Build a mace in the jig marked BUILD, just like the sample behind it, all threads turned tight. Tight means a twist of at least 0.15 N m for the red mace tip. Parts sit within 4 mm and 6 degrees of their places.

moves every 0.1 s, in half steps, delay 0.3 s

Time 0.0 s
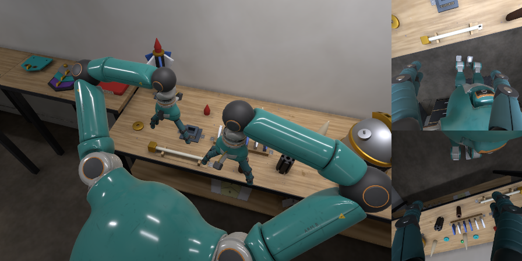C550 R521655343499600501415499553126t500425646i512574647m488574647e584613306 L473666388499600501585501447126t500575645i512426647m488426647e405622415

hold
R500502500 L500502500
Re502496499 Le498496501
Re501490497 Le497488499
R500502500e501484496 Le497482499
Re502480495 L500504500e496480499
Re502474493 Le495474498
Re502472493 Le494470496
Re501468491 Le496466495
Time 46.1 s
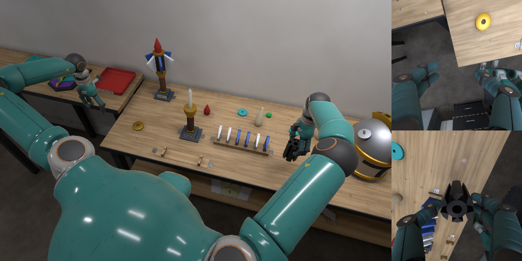C550 R599689393500600501507501400053t500464645i512534646m488535646e575614325 L383689442499600501584501446068t500543646i512458647m488458647e351609378

R501462502
R500480500
hold
hold
hold
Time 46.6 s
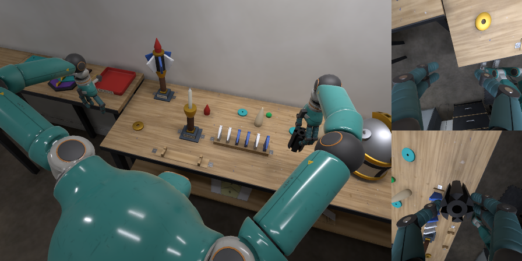C550 R599674393500600501507501400053t500464645i512534646m488535646e573606323 L383689442499600500584501446068t500543646i512458647m488458647e351609378

B503502504
B513507515
B526514530
B538521543
R498506511497500499500 B546526551
B548528554
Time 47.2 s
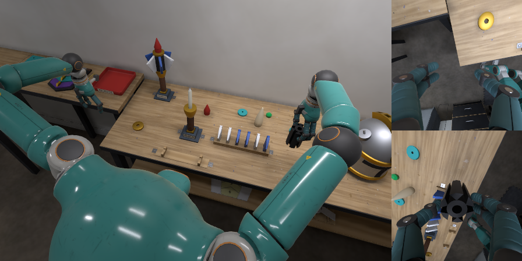C550 R596673400500600501510501401053t500464645i512534646m488535646e573606328 L379688442499600501586501449068t500543646i512458647m488458647e349609378

B546527553
B540523547
B529516535
B516509520
hold
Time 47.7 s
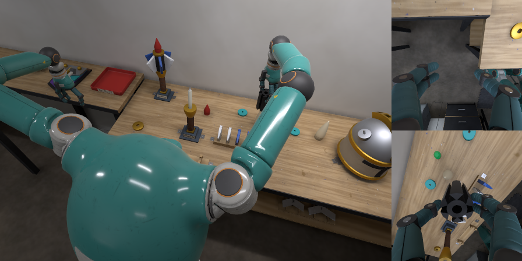C550 R572673454500600500529500404053t500464645i512534646m488535646e565606376 L351689454499600500594501467068t500543646i512458647m488458647e336609383

hold
hold
hold
hold
hold
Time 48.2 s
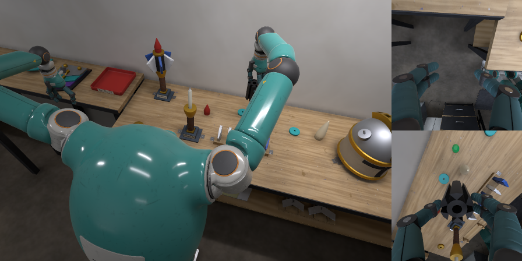C550 R565673465500600500534500406053t500464645i512534646m488535646e559606393 L344689454499600500596501471068t500543646i512458647m488458647e330609384

hold
R501498497
hold
hold
R485488493500492500500
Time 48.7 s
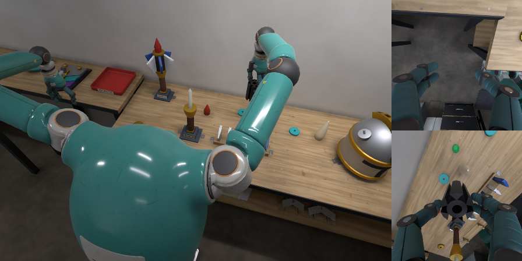C550 R565673466500600500534500406053t500464645i512534646m488535646e559606392 L344689454499600500596501471068t500543646i512458647m488458647e331609384

R465474485500484500500
R448458478500472500500
R436450474500460500500
R425438469500446500500
R418430465498438501500
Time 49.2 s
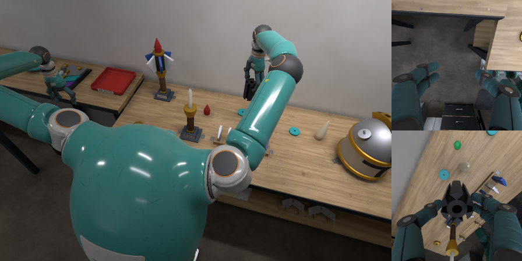C550 R560670464500600500542500409053t500464645i512534646m488535646e560602390 L344689454499600500596501471068t500543646i512458647m488458647e331609384

R415428464499434503500
R415430464499432503500
R415430464498428501500e480462486
R415430464498424501500e475464490
R413434465498422501500e473470495
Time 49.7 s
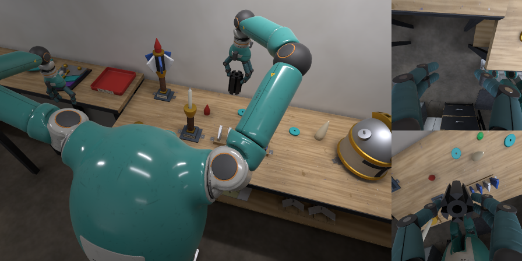C550 R538652455500600501583500445053t500464645i512534646m488535646e559590384 L344689454499600500596501471068t500543646i512458647m488458647e331609384

R414436467499422503500e471474497
R418446467499422503500
R423454468498422501500
R432468471498430501500
R443484476498438501500
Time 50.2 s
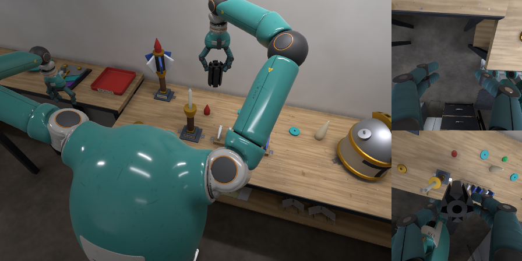C550 R514634445500600500599500515053t500464645i512534646m488535646e553580381 L344689454499600500596501471068t500543646i512458647m488458647e331609384

R460506482499450503500
R475524490501464502500e498506507
R490534495500480500500e499504504
R495532498e503506503
R500524500
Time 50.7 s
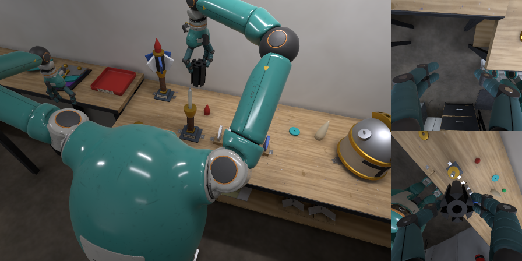C550 R499629438500600500574500567053t500464645i512534646m488534646e548579383 L344689454499600500596501471068t500543646i512458647m488458647e331609384

R500510500
hold
hold
hold
hold
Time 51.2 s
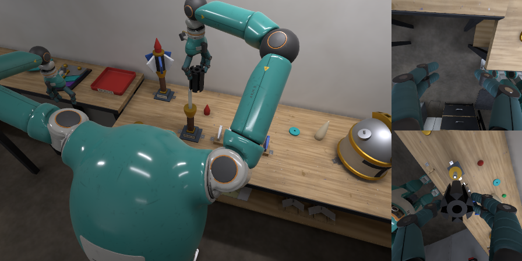C550 R498635438500600500570500572053t500464645i512534646m488534646e548581384 L344689454499600500596501471068t500543646i512458647m488458647e331609384

hold
R486504514499498498500
R471508525497496497500
R465512527497496497500
R469514526499498496500
R480522516499498496500
R493532505
R498540501
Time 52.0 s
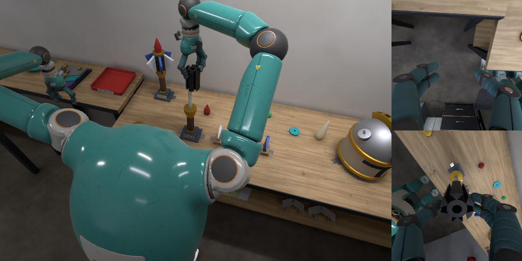C550 R493637442502600498568500573053t500464645i512534646m488534646e542582389 L344689455499600500596501471068t500543646i512458647m488458647e331609384

R500544500
R500558500
R500570500501500502500e510520509
R499578498
R501574497
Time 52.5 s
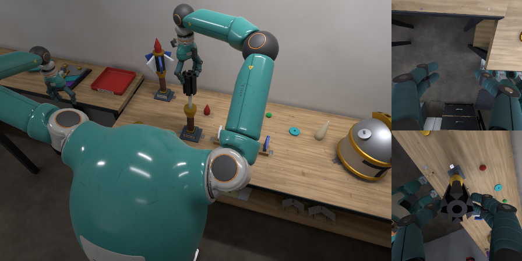C550 R490646444504600498568499573053t500464645i512534646m488534646e539587392 L344689454499600500596501471068t500543646i512458647m488458647e331609384

R500562500
R500544500
R499522498
Rt500499500i500501500m500501500
Rt500497500i500503500m500503500
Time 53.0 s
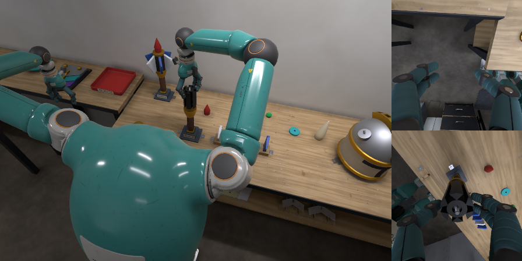C550 R490665444503600498568499573053t500465645i512534646m488534646e541594396 L344689454499600500596501471068t500543646i512458647m488458647e331609384

Rt500496500i500504500m500504500
Rt500495500i500505500m500505500
hold
hold
hold
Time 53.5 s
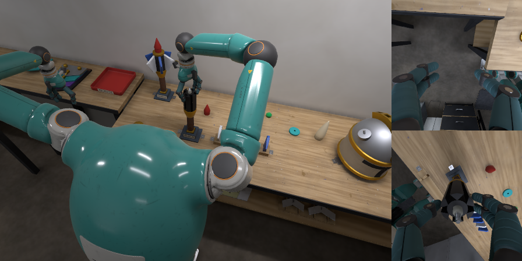C550 R490668444503600498568499573057t500462645i512536646m488537646e542595396 L344689454499600500596501471068t500543646i512458647m488458647e331609384

Ri500501500
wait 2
R501480502
R501458502
R500440500
R500432500t500504500i500496500m500496500
R504434501499502498500t500512500i500488500m500488500e492470484
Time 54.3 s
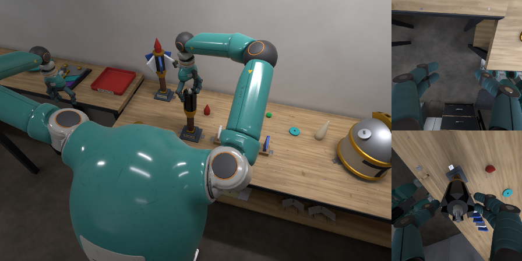C550 R490667444503600498568499573064t500459645i512540646m488540646e542594396 L344689454499600500596501471068t500543646i512458647m488458647e331609384

R511448496499506498500t500512500m500488500e497472484
R530466489500516500500t500512500i500488500m500488500
R553486483501524502500t500512500i500488500m500488500
R579502476501528502500t500511500i500489500m500489500
R596520470500532500500t500507498i500495499m500495499
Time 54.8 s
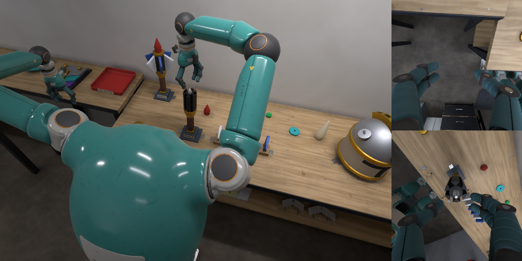C550 R491650444504600498569499572046t500468645i512531646m488531647e541587392 L344689455499600500596501471068t500543646i512458647m488458647e331609384

R603534468500536500500t500502500i500498500m500498500e579502449
R603538468502536499500t500505498i500496499m500496499e574504446
R603544466502534499500t500514495i500489497m500489497e572512445
R601548467500532500500t500501500i500499500m500499500e566518447
R599552467500532500500t500506499i500495499m500495499e560520447
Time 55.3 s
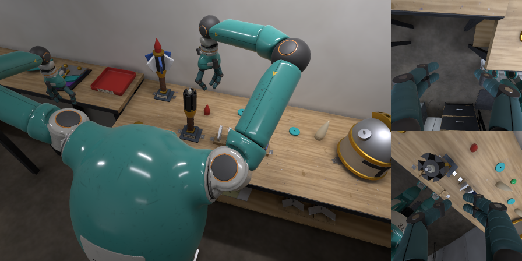C550 R513652437501600498587500550021t500481645i512519646m488519646e559586382 L344689454499600500596501471068t500543646i512458647m488458647e331609384

R597558468500532500500t500492503i500504502m500504502
R596556470502532499500
R593560469500530500500
R593562469500530500500
R591564470502530499500e533526456
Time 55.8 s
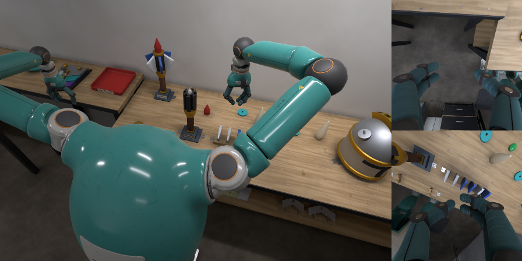C550 R541666428500600499598500520009t500488643i512514645m488514645e577591366 L344689454499600500596501471068t500543646i512458647m488458647e331609384

R586570472502530499500
R582572473502530499500
R572572477502526499500
R557568482500522500500
R535554490500516500500
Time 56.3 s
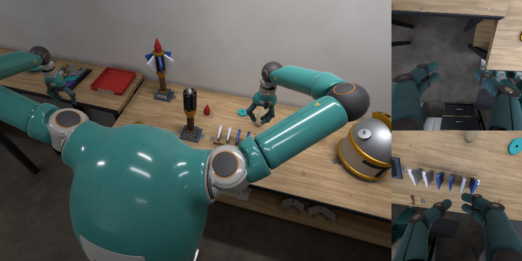C550 R566684420500600499600500491018t500482645i512517646m488517647e588600354 L344689454499600500596501471068t500543646i512458647m488458647e331609384

R515540495501510497500
R506524498
R502510499500502500500
hold
hold
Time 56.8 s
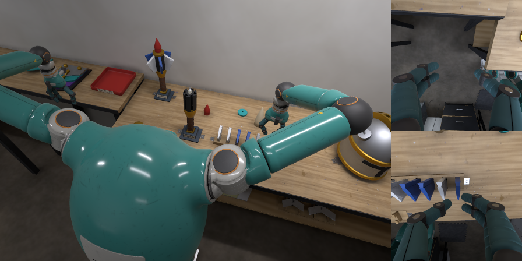C550 R579701415500600500596500472018t500482645i512517646m488517647e591607351 L344689454499600500596501471068t500543646i512458647m488458647e331609384

hold
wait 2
R502516499
R504534499e497508516
R502552499
R500558500
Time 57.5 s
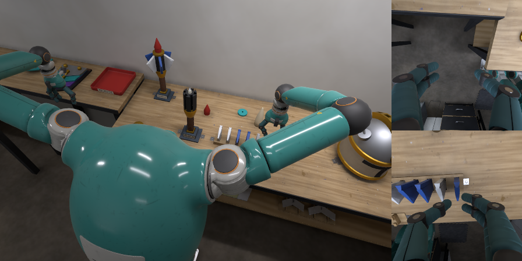C550 R580702415500600500596500472018t500482645i512517646m488517647e591607352 L344689454499600500596501471068t500543646i512458647m488458647e331609384

R501552497
R500536500
R500520500
hold
hold
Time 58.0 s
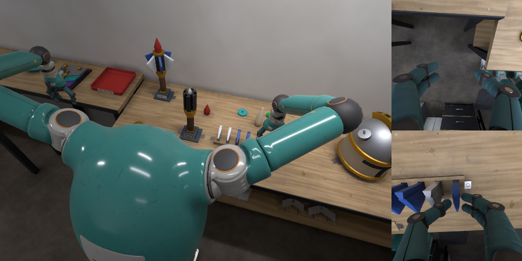C550 R580715415500600500596500471018t500482645i512517646m488517647e591612357 L344689454499600500596501471068t500543646i512458647m488458647e331609384

Rt500503500i500496500m500496500
Rt500504500m500495500
Ri500495500m500495500
Rt500504500i500495500m500495500
Rt500504500i500495500m500495500
Rt500501500i500499500m500499500
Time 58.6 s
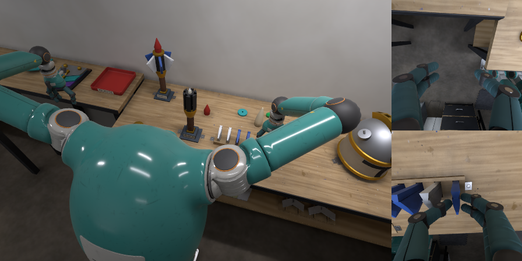C550 R580717415500600500596500472014t500484645i512514646m488514647e591613358 L344689454499600500596501471068t500543646i512458647m488458647e331609384

Rt500501499i500499499m500499499
hold
Rt500503499i500498499m500497499
hold
hold
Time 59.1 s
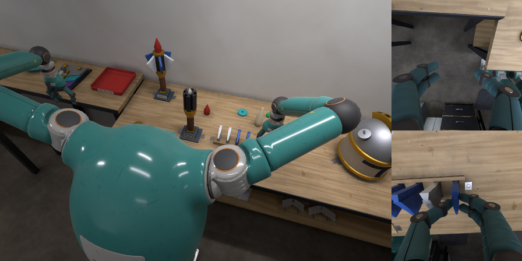C550 R580717415500600500596500472009t500485645i512512647m488511647e591613358 L344689454499600500596501471068t500543646i512458647m488458647e331609384

R500482500
R500460500
R500438500
R500424500e499464473
R501414502
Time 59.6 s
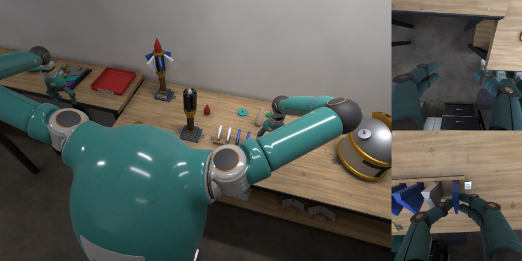C550 R580714415500600500596500471008t500486645i512512646m488511647e591613357 L344689455499600500596501471068t500543646i512458647m488458647e331609384

R499410503500502500500
R491416505500520500500
R481426511499542498500
R464430519497560499500
R449432524500572500500e478462521
